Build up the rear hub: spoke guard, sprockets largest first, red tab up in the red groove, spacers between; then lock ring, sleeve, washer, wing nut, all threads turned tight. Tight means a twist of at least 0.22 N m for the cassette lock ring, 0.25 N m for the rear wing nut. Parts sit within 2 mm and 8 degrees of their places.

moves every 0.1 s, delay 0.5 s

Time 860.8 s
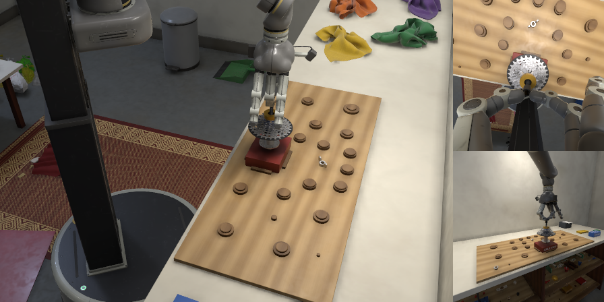C540 R526682520500600500480500402008t500481658i530615665m500512661r470619662e497586611

R500501500
R500503500
R500504500
R500505501
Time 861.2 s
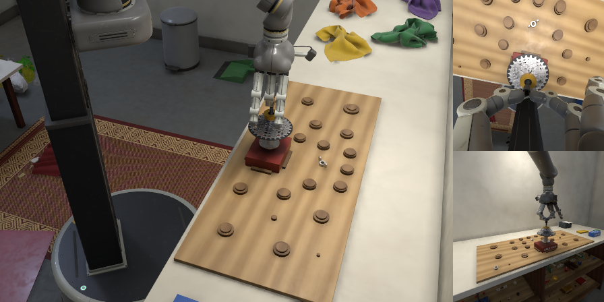C540 R526681519500600500480500402008t500481658i530615665m500512661r470618662e497586610

R500507501
hold
hold
hold
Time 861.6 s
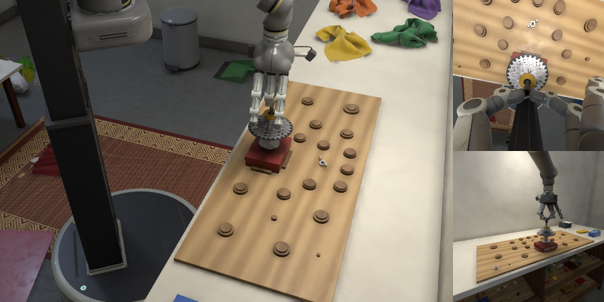C540 R526682519500600500480500402008t500481658i530615665m500512661r470618662e497586610

R500506500
R500512500
R501514501
R500512501
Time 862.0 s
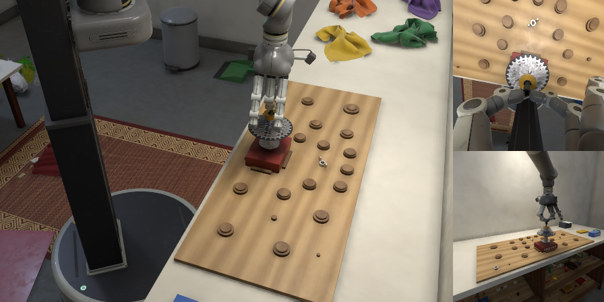C540 R526684519500600500480500402008t500481658i530615665m500512661r470618662e498587610

R500508501
R500506501
hold
hold
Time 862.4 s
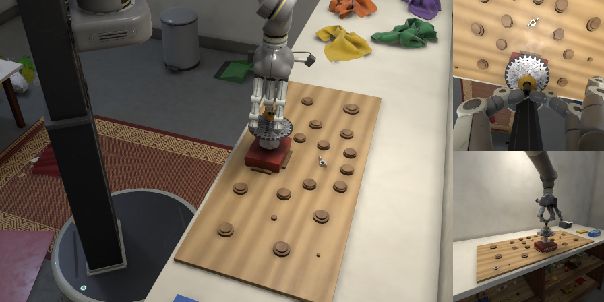C540 R526687519500600500480500402007t500481658i530615665m500512661r470618662e498590610

Ri500505496r500499500
Rr500499501
Ri500504497
Rt500501500i500500501m500499500r500501500
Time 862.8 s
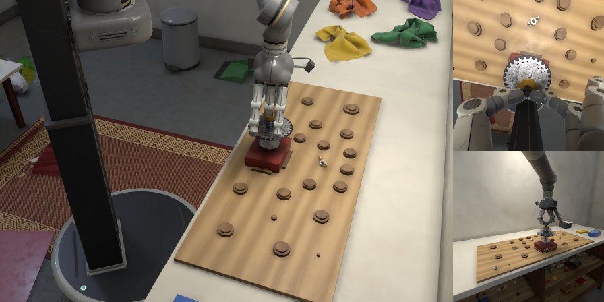C540 R526690519500600500480500402008t500481658i530615665m500512661r470618662e499591610

R500500500t500499500i500498502m500501500
R500499500t500497500m500502500
R500497501t500496500m500504500e499500501
R500494501t500495500m500505500
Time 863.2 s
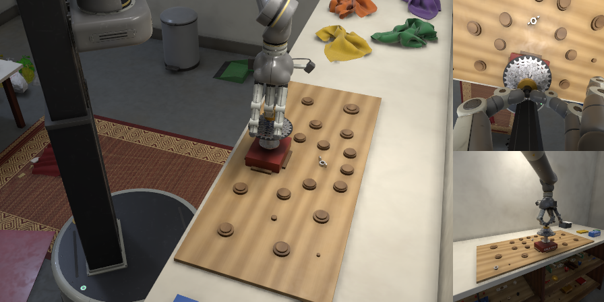C540 R526690519500600500480500402008t500481658i530617663m500512661r470618663e499591610

R500491501t500494500i500507495m500510500r500503497
R501482504501498500500t500497499m500508499r500504496
R502474509501495500500i500506495r500505495
R504477519500494500500i500507494r500504496
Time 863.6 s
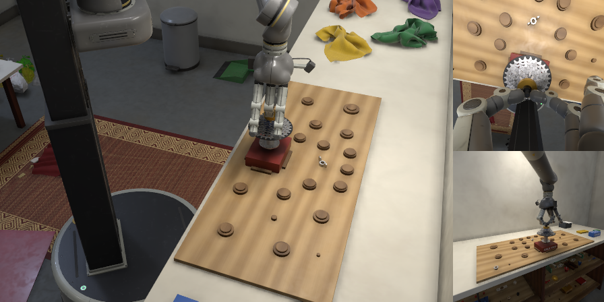C540 R526689519500600500480500402010t500480658i530613667m500513661r470619662e498591610

R506486529500494500500r500503497e481491522
R508498540500494501500t500500501
R510507547500494501500i500502498
R510514550500494500500
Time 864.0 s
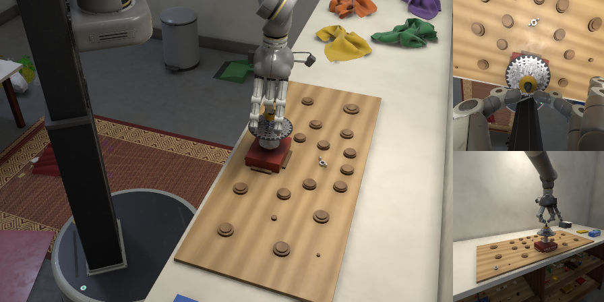C540 R527682521500600500482500402024t500475658i530618663m500522660r470621660e496584611

R510517551500494500500e474513528
R510518551500494500500e474515526
R510518550501494500500e475514523
R509518550501494500500
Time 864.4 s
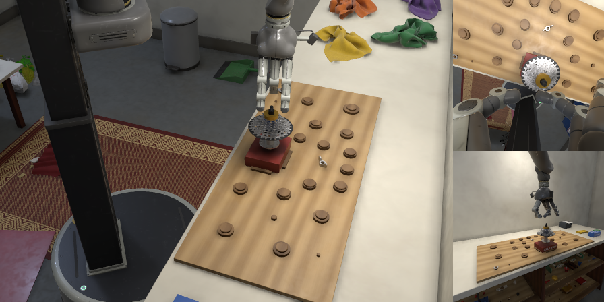C540 R529678535500600500492500400025t500475657i530624658m500523660r470624657e487583623

R510518550501494500500
R510518550500494500500
R510519550500494499500e479516514
R510521549501494499500e480519513
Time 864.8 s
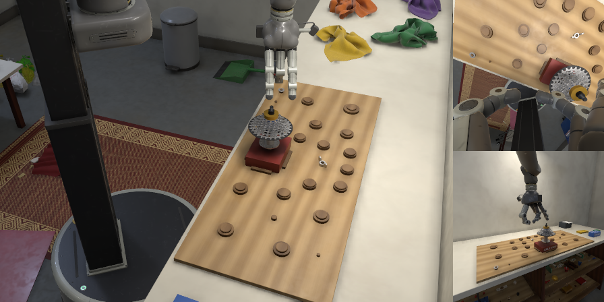C540 R534684557500600499501499400025t500475658i530625657m500523660r470624657e475590634

R510524547501494500500
R509531541500494500500
R507538535500494499500
R505543526501495499500e494529502
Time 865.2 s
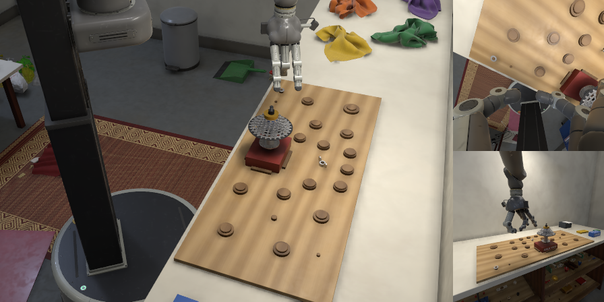C540 R538692580500600499510499401025t500475658i530625657m500523660r470624657e465596642

R503544516501495499500e498531499
R502538507501496499500
R501529502
R500515500500499499500
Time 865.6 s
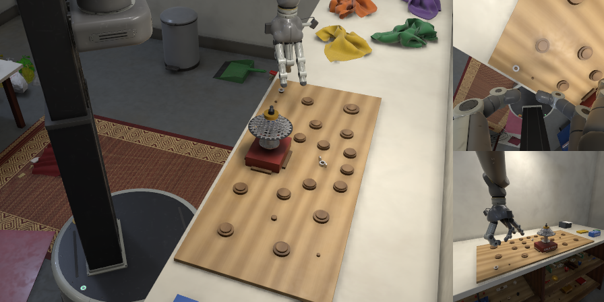C540 R542704599499600499519499402025t500475658i530625657m500523660r470624657e460606645

hold
R500501500
hold
R500503500
